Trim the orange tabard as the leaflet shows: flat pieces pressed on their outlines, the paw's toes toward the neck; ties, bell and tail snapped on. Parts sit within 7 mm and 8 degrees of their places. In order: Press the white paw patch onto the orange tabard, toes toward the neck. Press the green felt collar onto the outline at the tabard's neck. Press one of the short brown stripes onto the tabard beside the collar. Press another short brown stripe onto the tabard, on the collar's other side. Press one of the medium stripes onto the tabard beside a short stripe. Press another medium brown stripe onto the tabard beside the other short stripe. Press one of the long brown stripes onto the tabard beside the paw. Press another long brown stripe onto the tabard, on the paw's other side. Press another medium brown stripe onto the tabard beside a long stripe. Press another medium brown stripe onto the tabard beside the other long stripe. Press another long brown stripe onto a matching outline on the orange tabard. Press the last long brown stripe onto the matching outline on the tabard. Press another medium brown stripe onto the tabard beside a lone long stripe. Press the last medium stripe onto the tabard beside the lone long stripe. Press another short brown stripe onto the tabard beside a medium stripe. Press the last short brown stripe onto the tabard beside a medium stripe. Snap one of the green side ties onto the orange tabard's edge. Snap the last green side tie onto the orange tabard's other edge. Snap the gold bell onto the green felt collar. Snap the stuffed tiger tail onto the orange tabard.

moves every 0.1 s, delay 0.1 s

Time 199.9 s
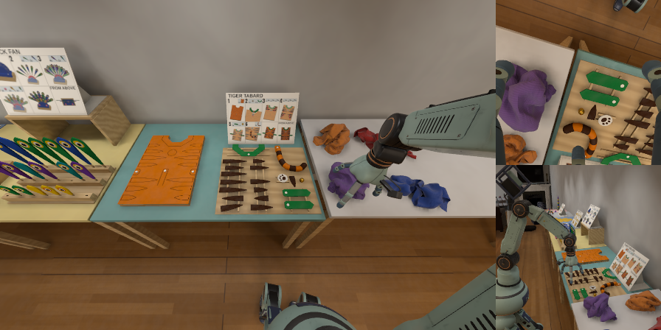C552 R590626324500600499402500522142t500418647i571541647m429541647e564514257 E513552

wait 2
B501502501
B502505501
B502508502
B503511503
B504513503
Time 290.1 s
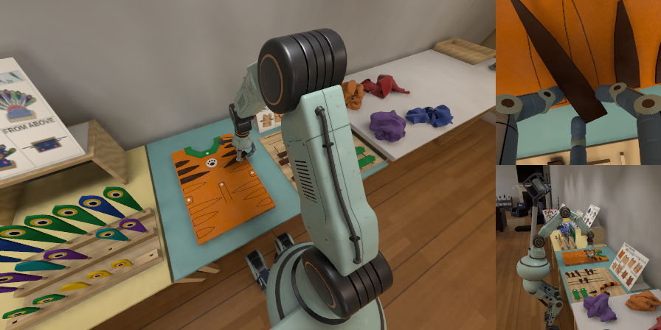C555 R494659374500600500537500593038t500474646i525515647m477513646e519534317 E472555

R493504501500516500500
R497502500500508501500
R500501500i494497498
hold
hold
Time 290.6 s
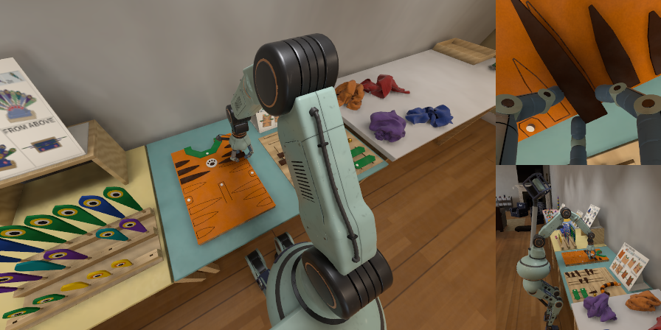C555 R492660374500600500555500583038t500474646i525515647m477513646e518536318 E472555

R500506500
R500511499500501500500
R499511499
R499508500t500502500i496498499m502500500
R500504500t500501500i498499500m501500500
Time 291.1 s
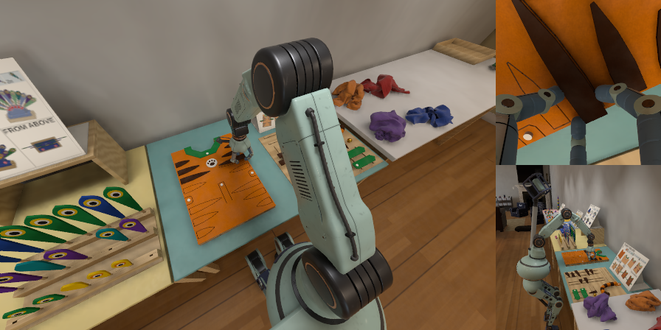C555 R492664374500600500556500583038t500474646i525515647m477513646e517537319 E472555

Rt500499500i501500500m499501500
Rt500497500i503501500m497502500
Rt500497500
hold
Rt500498500i500500499
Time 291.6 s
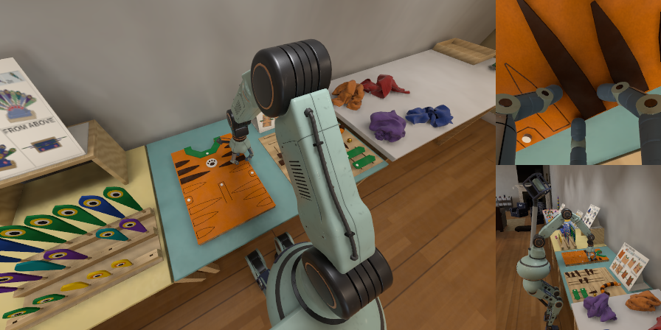C555 R492665374500600500556500583044t500471646i527516647m474515646e517538320 E472555

Rt500498500i500499500
Rm499500500
R500495500t500499500
R498491501
R490493503
R481497505
R479501505m500501500
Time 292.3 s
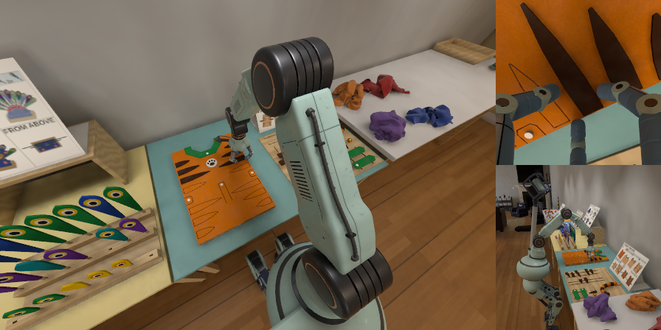C555 R489662375500600500556500583046t500469646i527516647m473515646e515538319 E472555

R483504504
R491507502
R496509501
R500507500
Rm500500501
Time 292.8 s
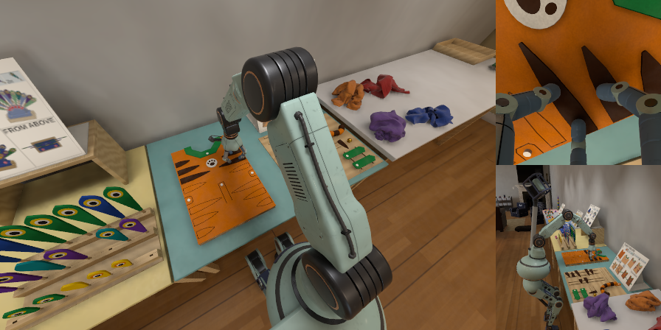C555 R483664376500600500556500583046t500469646i527516646m473516646e513541321 E472555

hold
hold
R501495499t500499501
R505486497
R520481490500496500500t500501500i499500500
R537481483500491500500
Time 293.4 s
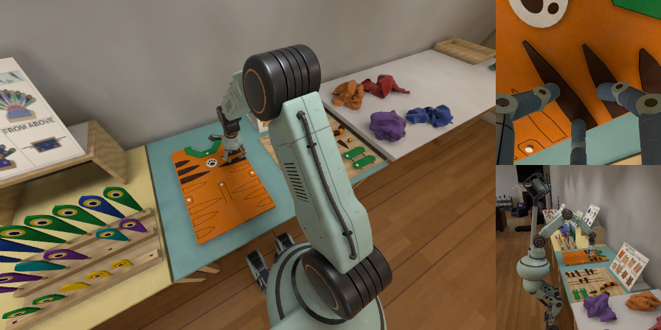C555 R485660375500600500555500583047t500468647i527516647m473516647e516536318 E472555

R546488478500485500500
R548496477500482499500
R549500477500481499500
R551500476500480499500
R551500475499479499500
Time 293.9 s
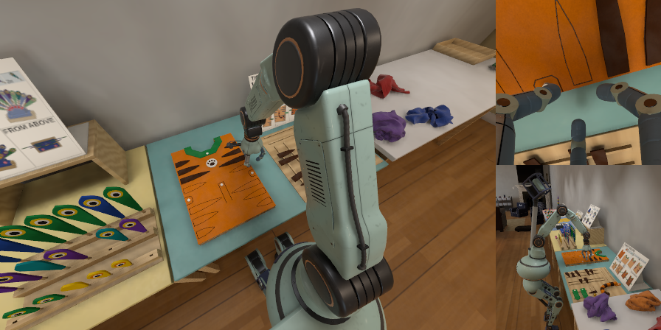C555 R507656365500600501531499595046t500469647i527516647m473516647e526527311 E472555

R550500476499479499500
R550500476500480499500
R550500476500480499500
R550500476500480499500
R550500478500480499500
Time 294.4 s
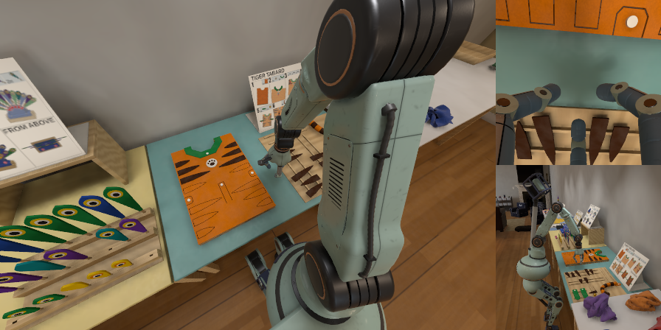C555 R535656351500600501493499600046t500469647i527516647m473516647e537519304 E472555

R551500479499479499500
R551501481499480499500
R550504479500480499500
R546507479500481499500
R534510482500486499500
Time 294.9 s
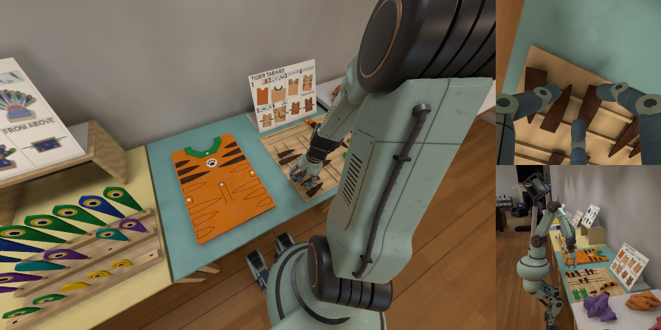C555 R562657340499600500457499590046t500469647i527516647m473516647e547517301 E472555

R522511486499491499500
R511508492499495498500
hold
hold
hold
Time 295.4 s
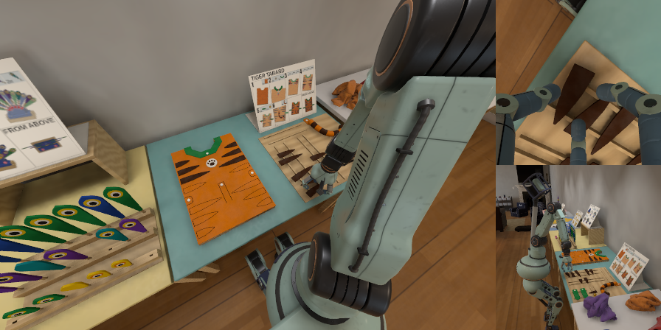C555 R572660334500600500443500582046t500469647i527516647m473516647e552518304 E472555

R500509500
R499518500
R499518500
R500514501
R500510500
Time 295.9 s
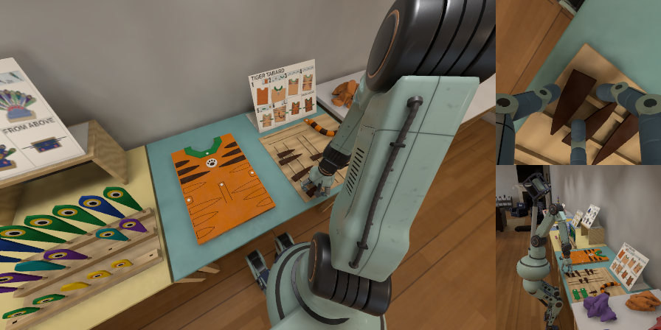C555 R572666334500600499443501582046t500469647i527516647m473516647e553522309 E472555

R500506500
R500503500
hold
hold
Rt500505500i496497500m505497500
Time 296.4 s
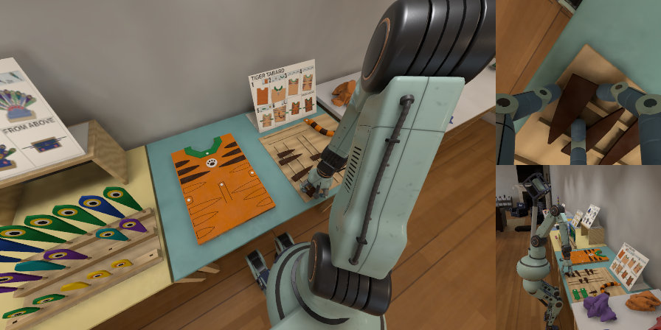C555 R572669334500600500443501582046t500469647i527516647m473516647e554524312 E472555

hold
Rt500505500i496497500m505497500
Rt500502499i498499499m502499499
Rt500504498i495497498m504497498
Ri496497498
Rt500505499m504496499
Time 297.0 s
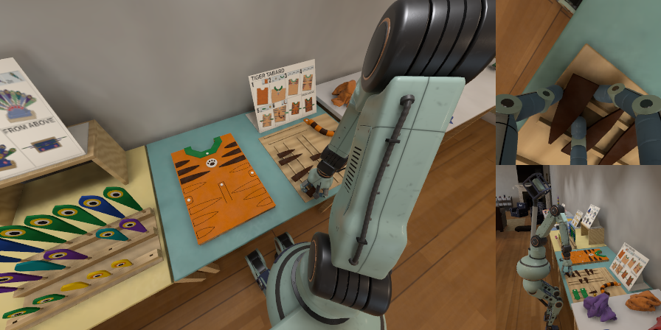C555 R572669334500600500443501582038t500472647i523514646m477514647e554524312 E472555

Ri499498500m504496499
hold
hold
hold
R499490500
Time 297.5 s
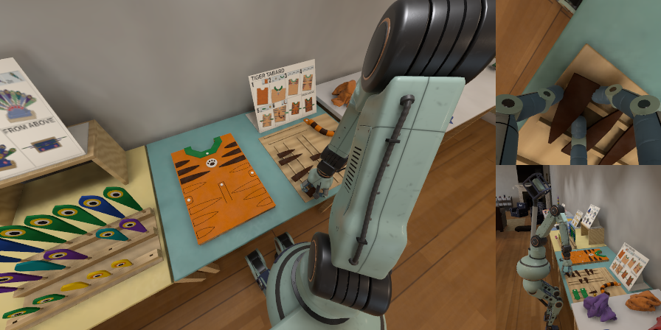C555 R572669334501600500443501582036t500473647i521512646m478514647e554524312 E472555

R497480501
R486473506m502495498
R473472512500501501500
R461480515500502501500
R453490514500502500500
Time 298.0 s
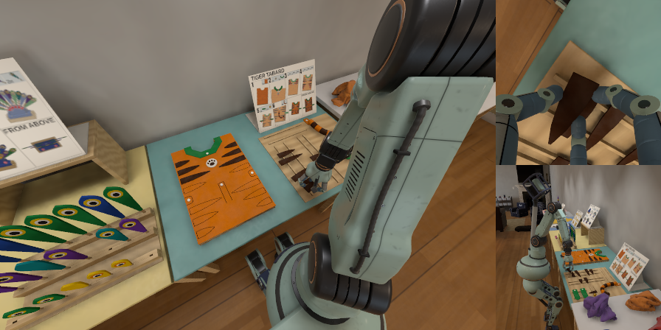C555 R564658337500600500444500583036t500473647i521513646m478513646e546517301 E472555

R449496510500502500500
R448499504500502501500
R447500499t500505498i500497499m502497499
R447501496500502501500
R446501494500502501500
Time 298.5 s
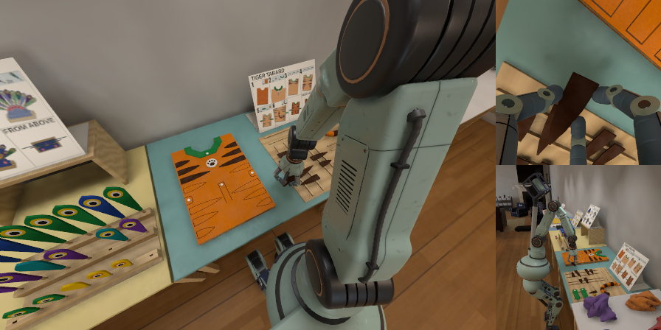C555 R539656340501600500446501584036t500472647i521513646m478513646e538516299 E472555

R446500492500502502500
R447500491500502502500
R447500491500502501500
R448501493500502501500
R447501496499502501500
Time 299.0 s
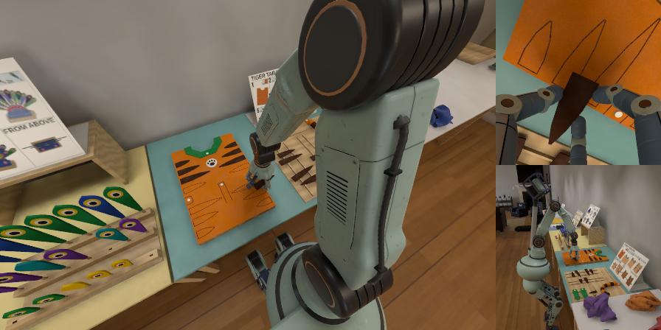C555 R511656336501600501450500586036t500472647i522513646m478513646e528517297 E472555

R446501499499502501500
R446500500500502501500
R446500500500502502500
R447500501499502502500
R447501501499502501500
